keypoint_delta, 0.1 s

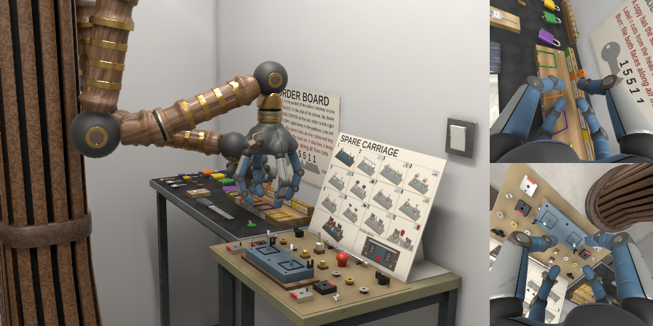R 59 414 1431, 0 100 0, -38 0 92, 78, tips 0 -49 179, 49 0 179, 0 48 179, -48 0 179. L 35 493 1897, 23 53 81, 14 -84 52, 39, tips 0 29 179, 29 0 179, 0 -29 179, -29 0 179. Base. Camera 598, 0 23 97, 100 0 0

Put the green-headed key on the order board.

R500500500502500496499500504t500500500i500500500m500500500r500500500 L508493497476524494488511488t500500500i500500500m500500500r500500500 B500500500
